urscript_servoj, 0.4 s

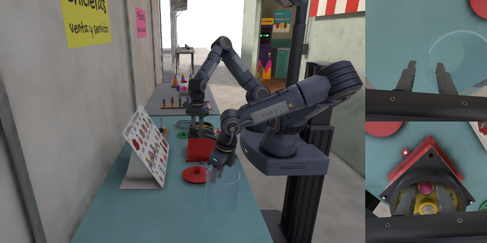R joints -8 37 25 105 -39 58 4, 409 -46 169, 0 0 -100, 79 -61 0, 32. L joints -88 -32 -103 114 -50 54 -29, 369 391 153, 17 -13 -98, -58 -81 1, 33. Torso joints 501. Base. Camera 484 1148 641, 0 -94 -34, -100 1 -2
servoj([-0.1393, 0.6503, 0.4439, 1.8393, -0.6773, 1.0179, 0.0698]) # right
rq_move(180) # right
servoj([-1.5276, -0.5546, -1.7968, 1.9845, -0.8803, 0.9474, -0.5117]) # left
rq_move(179) # left
set_torso([0.501])
set_base([0.000, 0.000, 0.0000])

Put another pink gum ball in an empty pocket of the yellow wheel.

servoj([-0.1395, 0.6410, 0.4486, 1.8358, -0.6693, 1.0293, 0.0645]) # right
rq_move(168) # right
set_base([0.000, 0.000, 0.0006])
